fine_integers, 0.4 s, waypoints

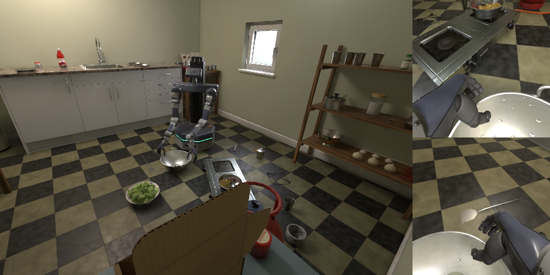R 585 -228 132, 42 32 -85, 10 -95 -30, 45, tips 15 17 124, 21 77 125, 4 77 126, -13 77 122, -28 80 109. L 603 92 132, 39 -36 -85, -20 -93 31, 45, tips 15 -17 124, 21 -77 125, 4 -77 125, -13 -77 122, -28 -79 109. Base. Camera 2269 559 1241, -88 -16 -44, -19 98 3
58485,-22829,13247,-27450,-381,-6313,4512,1521,1654,12448,2052,7654,12526,408,7677,12558,-1250,7725,12188,-2794,7953,10900,60315,9247,13237,27178,-1886,6035,4490,1473,-1685,12412,2105,-7666,12539,398,-7683,12548,-1258,-7744,12188,-2757,-7914,10903,0,0,0

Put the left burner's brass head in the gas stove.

58413,-24721,22611,-27443,-390,-6319,4502,1527,1664,12450,2048,7655,12562,392,7699,12569,-1248,7744,12190,-2792,7890,10872,60432,11197,22579,27183,-1891,6029,4478,1464,-1697,12413,2102,-7648,12536,386,-7673,12547,-1255,-7750,12184,-2749,-7920,10874,2,2,-2
